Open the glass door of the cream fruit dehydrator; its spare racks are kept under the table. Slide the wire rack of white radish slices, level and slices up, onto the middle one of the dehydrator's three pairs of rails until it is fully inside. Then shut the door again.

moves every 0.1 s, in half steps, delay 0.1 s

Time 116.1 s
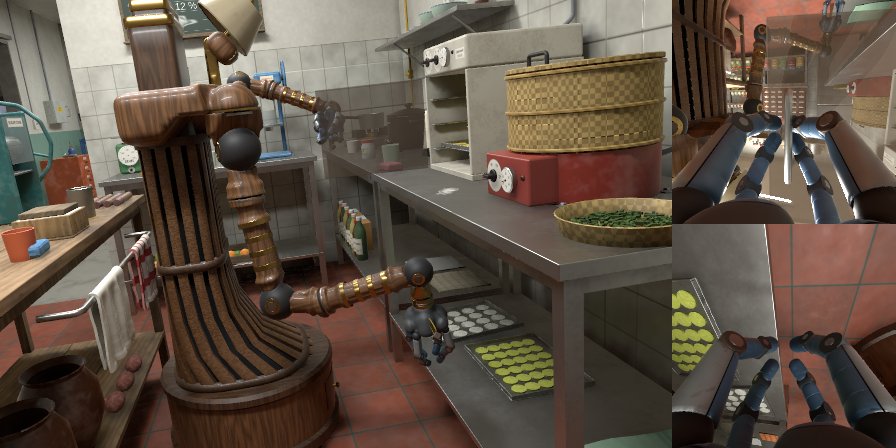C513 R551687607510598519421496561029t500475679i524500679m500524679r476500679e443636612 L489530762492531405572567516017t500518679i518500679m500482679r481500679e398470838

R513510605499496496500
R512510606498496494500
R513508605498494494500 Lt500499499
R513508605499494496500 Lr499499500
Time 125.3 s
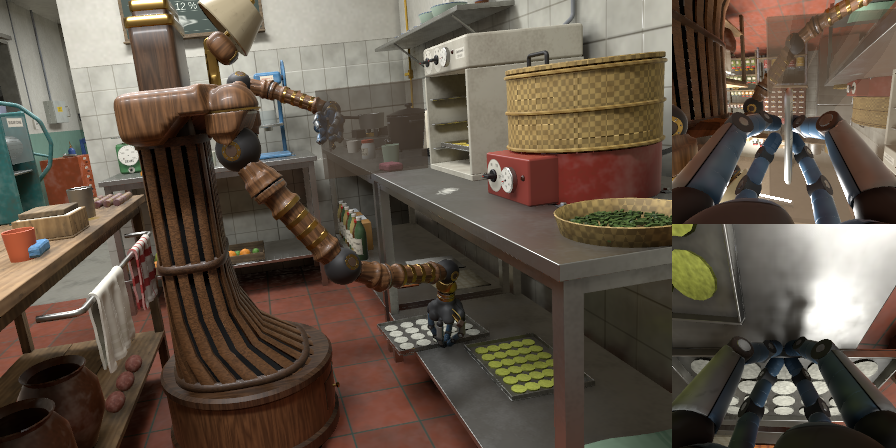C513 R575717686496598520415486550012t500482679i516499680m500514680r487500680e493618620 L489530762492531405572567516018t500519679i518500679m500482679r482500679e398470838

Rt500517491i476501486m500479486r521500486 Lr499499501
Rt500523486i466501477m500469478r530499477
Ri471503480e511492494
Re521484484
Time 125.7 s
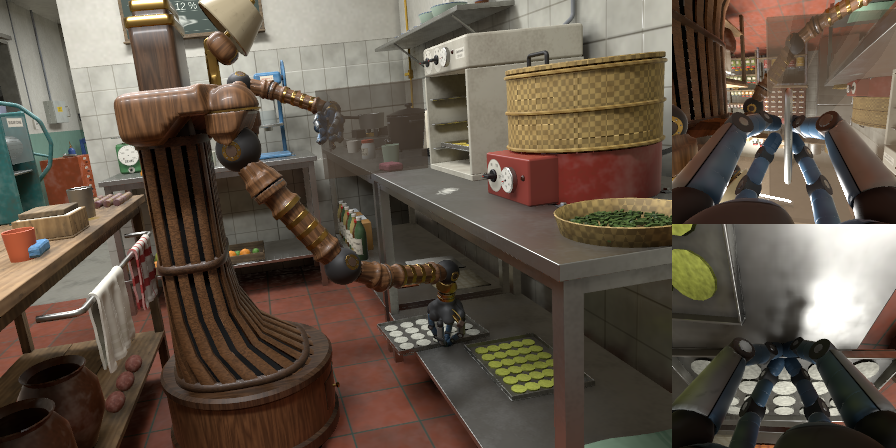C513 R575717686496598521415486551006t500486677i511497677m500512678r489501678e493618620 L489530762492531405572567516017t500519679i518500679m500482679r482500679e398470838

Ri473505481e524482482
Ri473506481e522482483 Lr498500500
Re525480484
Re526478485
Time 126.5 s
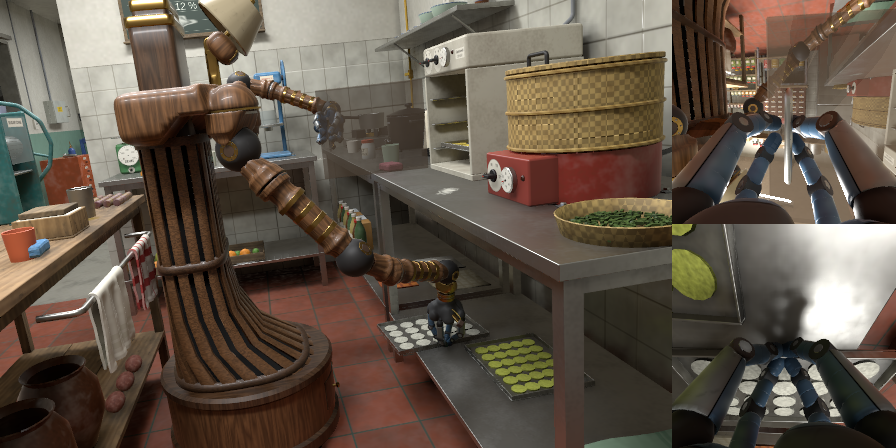C513 R575717686496598520415486551005t500487677i511497677m499512678r489501678e502610612 L489530762492531405572567516017t500519679i518500679m500482679r481500679e398469838

Ri474508482e527472492
Re526472495 Lt500498499
Re528472497
Ri474510482m501470478r529496479e528472497
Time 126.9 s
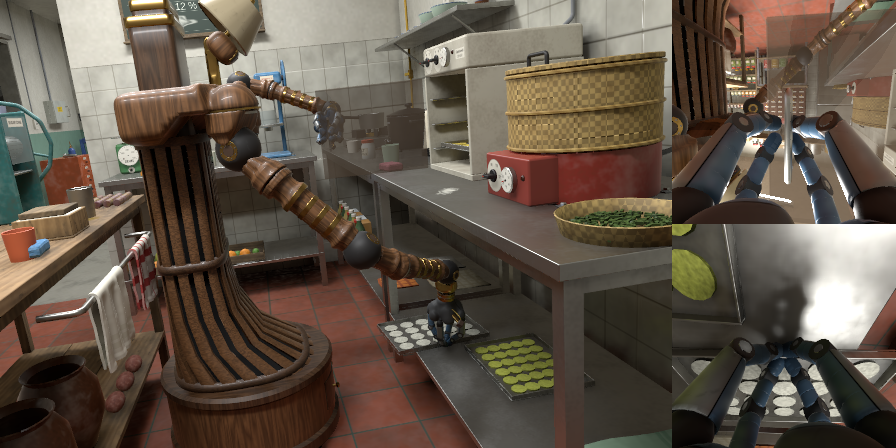C513 R575717686496598520415486551005t500487677i511497677m499512678r489501678e508604609 L489530762492531405572567516017t500519679i518500679m500482679r481500679e398469838

Re527472500
Re525470504 Lr500500501
Re525470506
Re524470509
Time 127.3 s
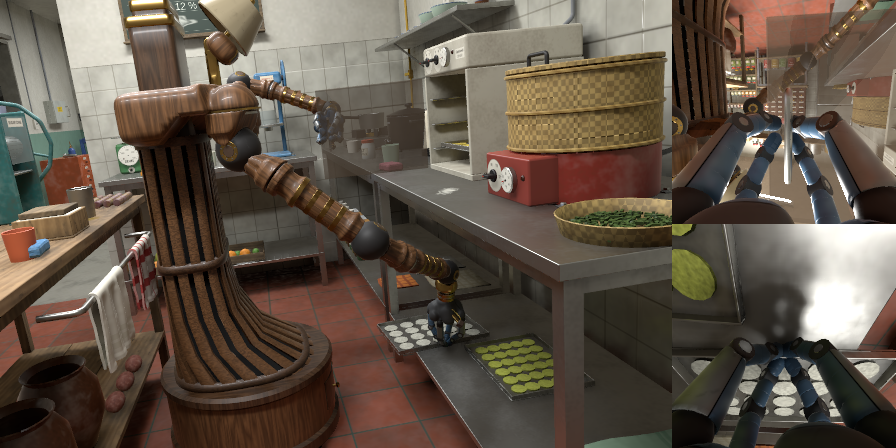C513 R575717686496598520415486551005t500487677i511497677m499512678r489501678e514597607 L489530762492531405572567516017t500519679i518500679m500482679r481500679e398470838

Rt499518489i474512482e524470509
R496500498e522474509
R495482496e512482493
R495460496e508484477
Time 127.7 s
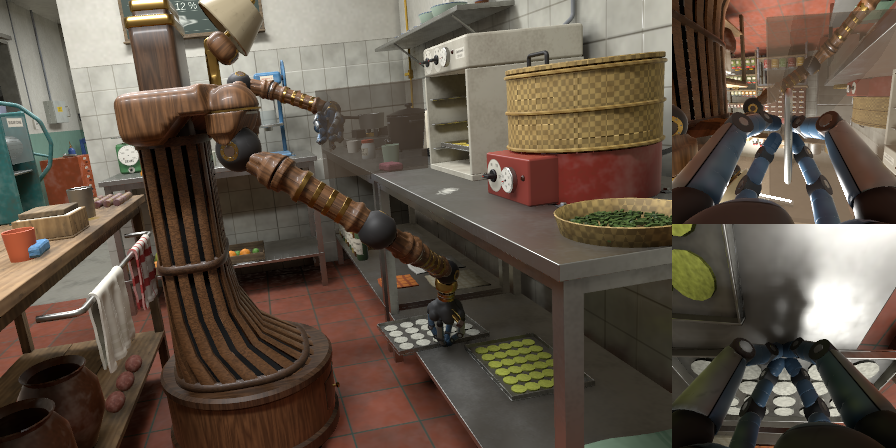C513 R575717686496598520415486551005t500487677i511497677m499512678r489501678e519590608 L489530762492531405572567516017t500518679i518500679m500482679r482500679e398470838

R492442489 Lr498500500
R479436476t499517488i475513482m502469477r529495478
R462442453501498502500 Lt500499499
R448450434
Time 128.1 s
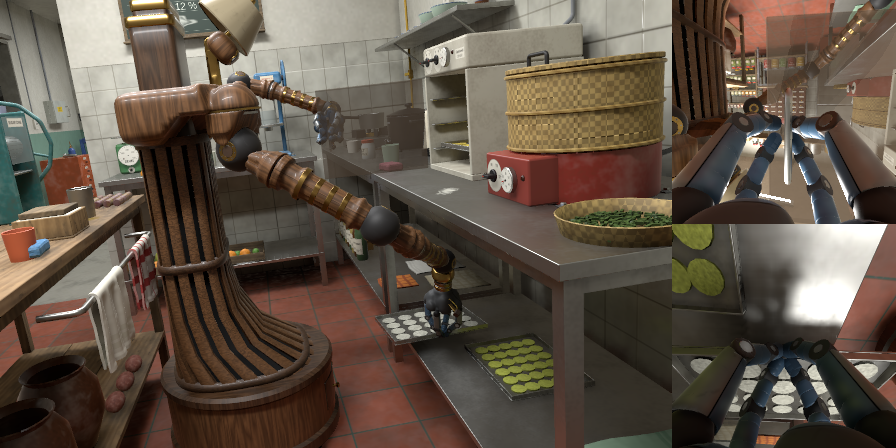C513 R572705682496598519415487551005t500487677i511498677m499512678r489501678e521585598 L489530762492531405572567516017t500518679i518500679m500482679r482500679e398469838

R444452425502498503500e477474400
R441454424t499517489i475514482r529494478e474470405
R441454424502496503500e469468408 Lt500499500
R441454424 Lr499500501
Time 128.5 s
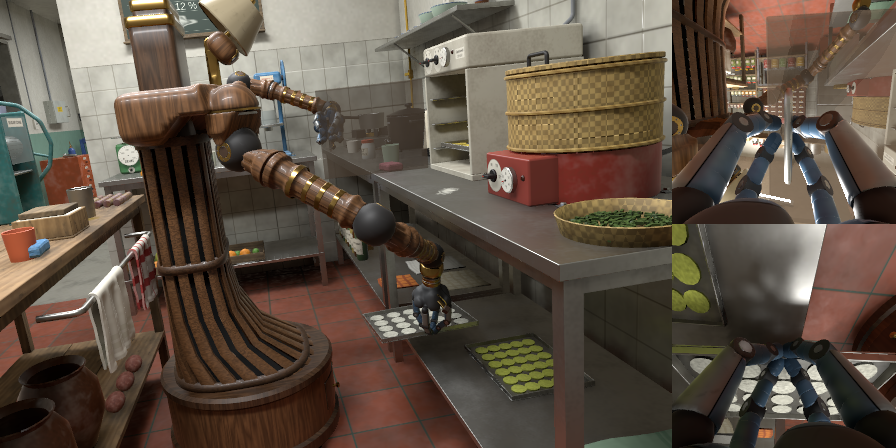C513 R559695666496598519414487550005t500487677i511498677m499512678r489501678e516578575 L489530762492531405572567516017t500519678i518500679m500482679r481500678e398470838

R440454423t499517489i476515482m503468476
R441454424501498504500t499517490
R441456424501496504500t499517490i476516483
R441456424501496502500t499517490
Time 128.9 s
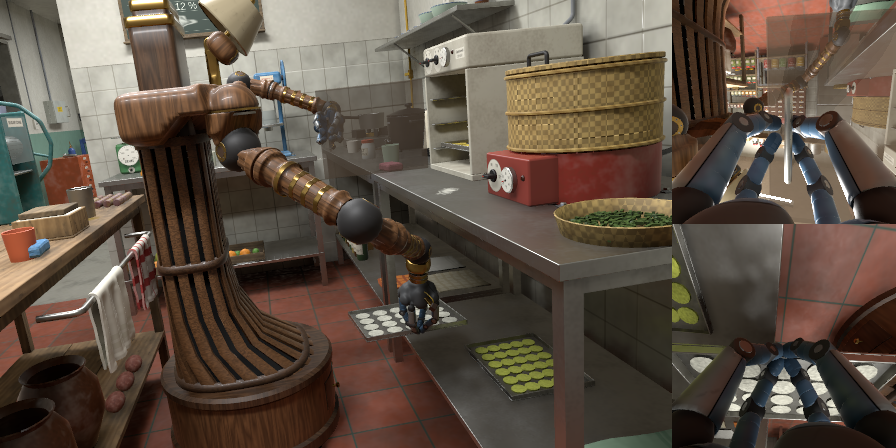C513 R547685649495598519413487548005t500487677i511498677m499512678r489501678e507571555 L489530762492531405572567516017t500519679i518500679m500482679r481500679e398470838

R441454424t499516489
R441454424502498503500t498516489i476516483e447452432
R441454424502496503500t498516489m503468475r529493478
R442454426t498516489
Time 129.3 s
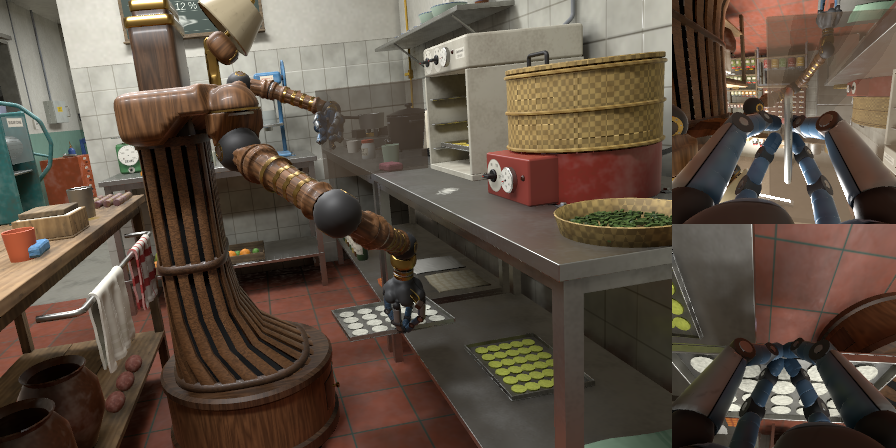C513 R534675633495598519413487547005t500487677i511498677m499512678r489501678e495561538 L489530762492531405572567516017t500519679i518500679m500482679r481500679e398470838

R442454426t498516490
R442452426t498516490i476517483
R442450426t498516490m503467475
R443448427501502504500t498516490
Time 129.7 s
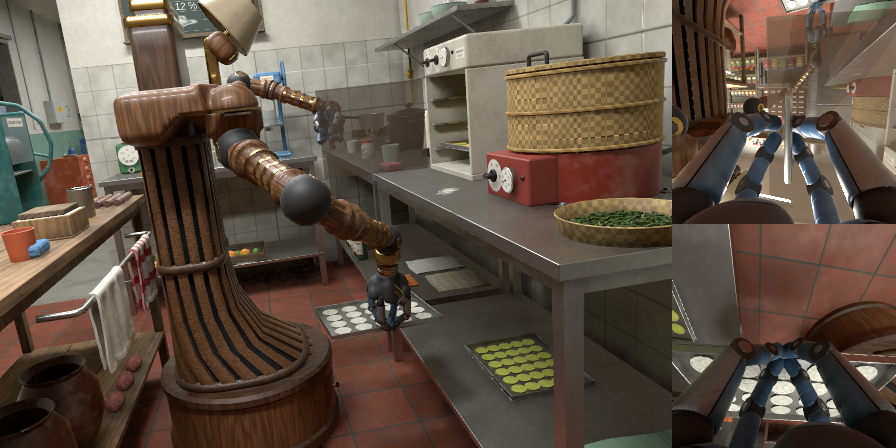C513 R521665616495598519412487546005t500487677i511498677m499512678r489501678e479549524 L489530762492531405572567516017t500519679i518500679m500482679r481500679e398470838

R445446429502504503500t498516490
R447444429501506502500t498516490m504467475
R447440429501508502500t498516489
R450440433501510502500t498516489
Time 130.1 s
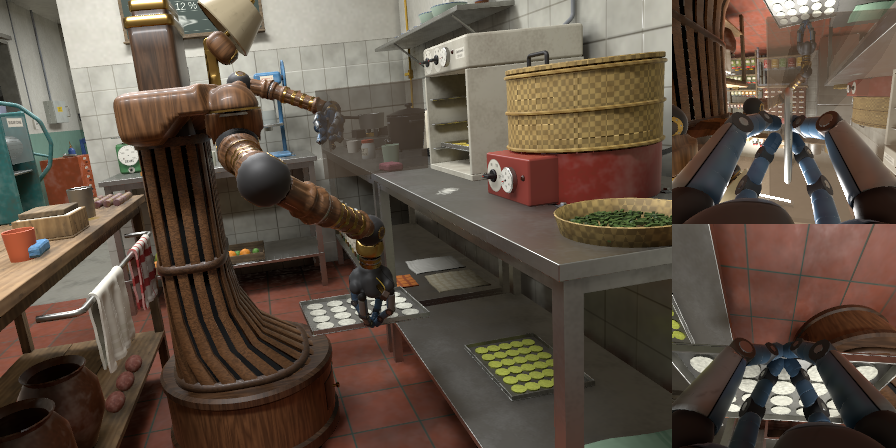C513 R509653600496598519414487549005t500487677i511498677m499512678r489501678e460535515 L489530762492531405572567516017t500519679i518500679m500482679r481500679e398470838

R452442439501510502500t498516489m504467474
R455448444501510502500t498516490e424428492 Lt500498499
R465458454502508503500t498516490e449426498 Lr499499501
R475468466t498516490e467442502
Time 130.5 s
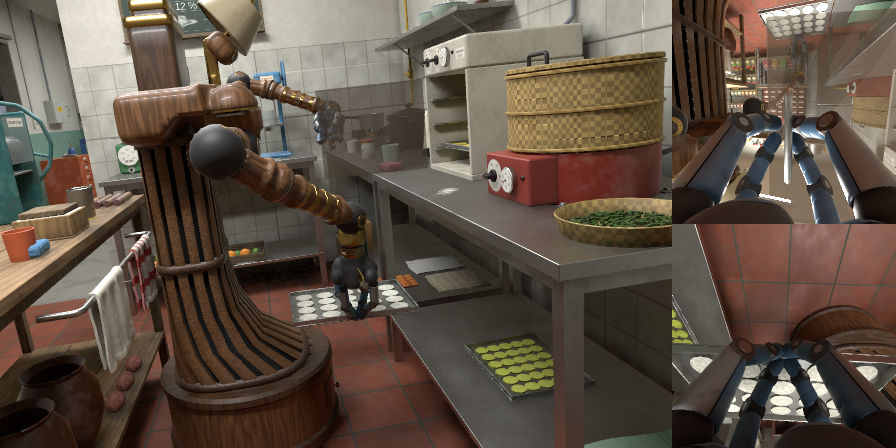C513 R499641587497598519418487556005t500487677i511498677m499512678r489501678e440519510 L489530762492531405572567516017t500519679i518500679m500482679r481500679e398470838

R485482484501502502500t498516490e481472502
R494494495t497516490i477517483e492490499
Rt497516490
R500500500503500500500t497516490
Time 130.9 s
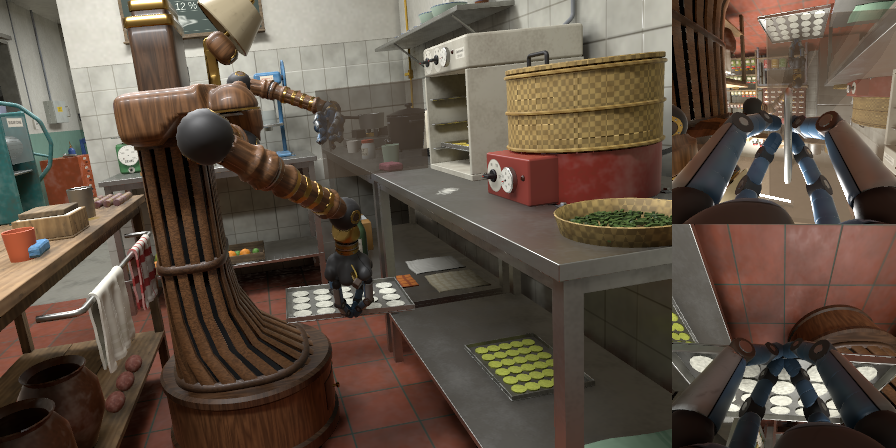C513 R497638584497598519419486557005t500487677i511498677m499512678r489501678e435511511 L489530762492531405572567516017t500518679i518500679m500482679r482500679e398470838

Rt497516490
Rt497516490 Lr498500500
Rt497516490
Rt497516490m505466473
Rt497516490 Lt500499499
R498498501t497516490
Rt497516490
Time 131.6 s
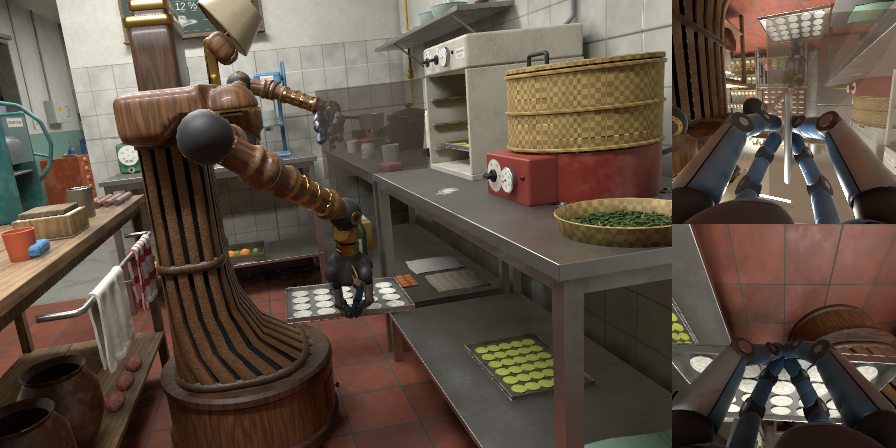C513 R497638584497598520419486557005t500487677i511498677m499512678r489501678e435511511 L489530762492531405572567516017t500519679i518500679m500482679r481500679e398470838

Rt497516490
Rt497516490i477517484 Lr499500501
Rt497516490
R498496501t497516490
Rt497516490
R498494501t497516490 Lt500499500
R498490501t496516490e500492500 Le505496504
R499488498t496516490m505466472 L497500500
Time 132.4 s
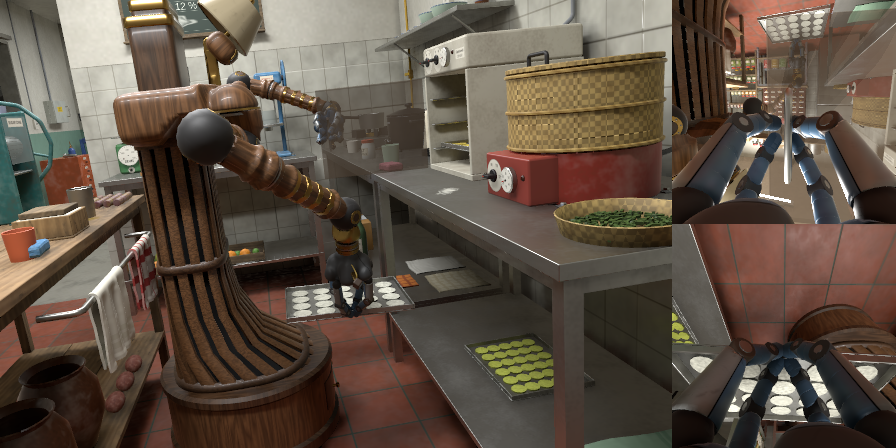C513 R497637584497598520419486557005t500487677i511498677m499512678r489501678e436511511 L489530762492531405572567516017t500519679i518500679m500482679r481500679e398470838

R499486498t496516490e500488500 Le506494505
R498484501t496516490e500488500 Le506492505
R498482501t496516490m506465472e500484500 Lr500501501e506490505
R498482501t496516490e500484500 Le506492505
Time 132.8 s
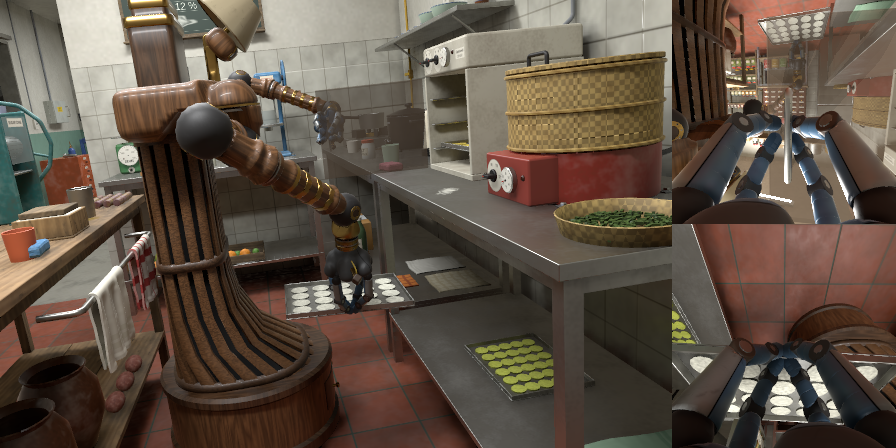C513 R497634584497598520419486557005t500487677i511498677m499512677r489501678e436508511 L489530762492531405572567516017t500519679i518500679m500482679r481500679e399468839

R500478500t496516490r529493478e500480500 L498500501e508490507
R500474500t496516490e500478500 Lr499500500e508488507
R497472500t496516490e497476500 Le508488507
R497472500t496516490e497474500 Le509488508
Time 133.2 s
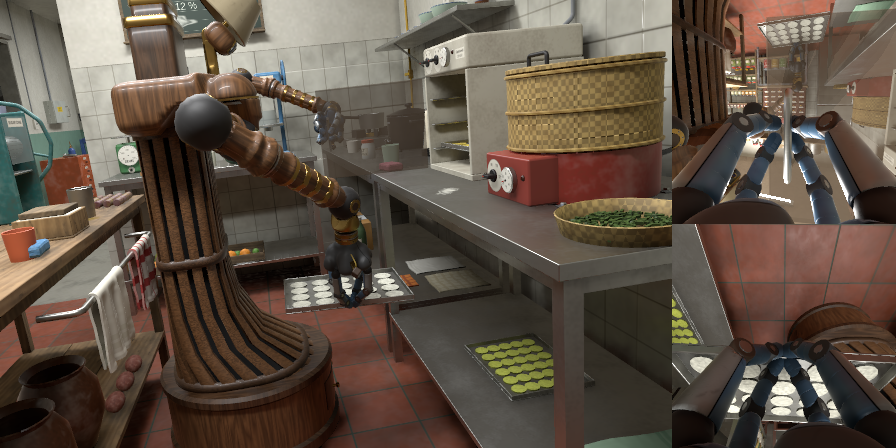C513 R497630584497598520419486557005t500487677i511498677m499512677r489501678e436503511 L489530762492531405572567516017t500518679i518500679m500482679r482500679e400466840

R498470501t496516490e500472500 Le509486508
R498468501t496516490e500470500 Le509486508
R498466501503500500500t496516490e500468500 Le510486510
R500464500t496516490e500466500 Le510484510
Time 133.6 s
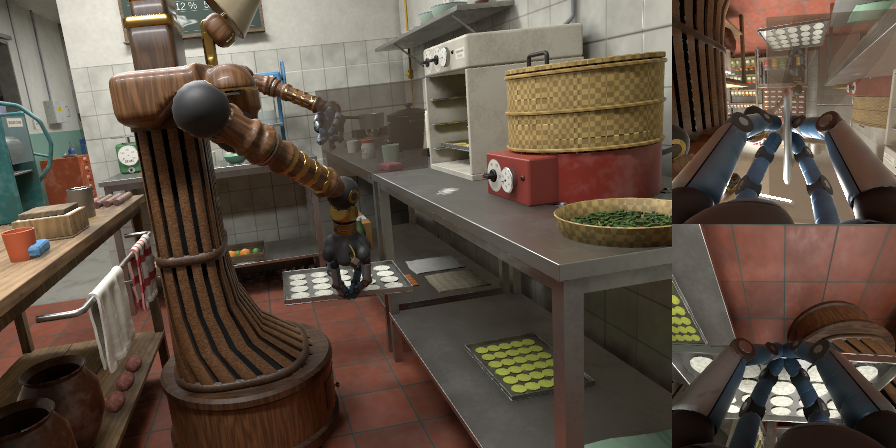C513 R497624584497598520419486557005t500487677i511498677m499512677r489501678e436497511 L490530762492531405572567516017t500518679i518500679m500482679r482500679e402464842

R499462498t496516490m506465471r529492478e500466500 Le512482509
R497460500t496516490e497464500 Le512484509
R498460501t496516490e500464500 L497500500e512484509
R498458501t496516490e500462500 Lr499499500e512484509
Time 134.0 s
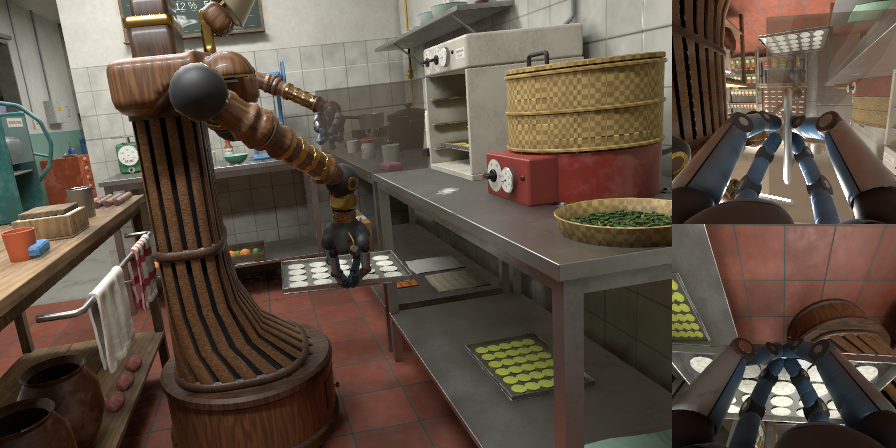C513 R497615584496598520419485557005t500487677i511498677m499512677r489501678e435489511 L490530762492530405572567516017t500518679i518500679m500482679r481500679e404460845

R498456501t496516490e500460500 Le512484509
R497456500t495516490e498460501 Le512484509
R497456500t495516490i478517484e498460501 Le512484509
R498454501t495516490e500458500 Le512484509
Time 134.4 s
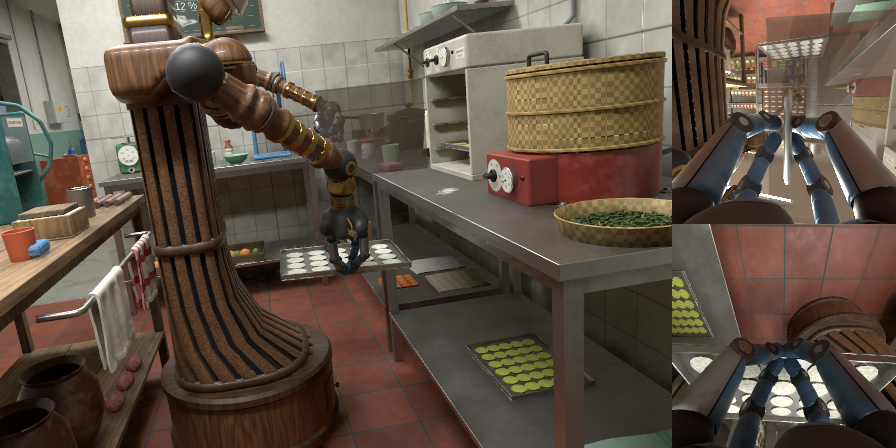C513 R497606584496598520419485557005t500487677i511498677m499512677r489501678e435480511 L489530762492530405572567516017t500518679i518500679m500482679r481500679e406457847

R500452500t495516490e500458500 Le513482508
R500452500t495516490m507465471e500458500 Le513484508
R497454500t495516490e498456501 Lr500501500e513484508
R497454500t495516490e500458500 Le512484506
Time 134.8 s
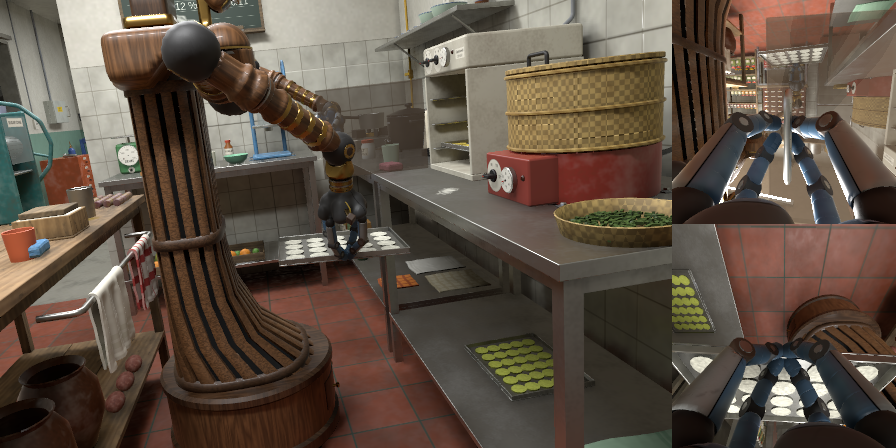C513 R497596584496598520419485557005t500487677i511498677m499511677r489501678e435470511 L490530762492530405572567516017t500518679i518500679m500482679r481499679e408454849

R497456500t495516490e500460500 Le512486506
R500456500t495516490e500460500 Le512484506
R500458500t495516490m507464470e500462500 Le512484506
R497458500t495515490e500462500 Lt500500499e512486506
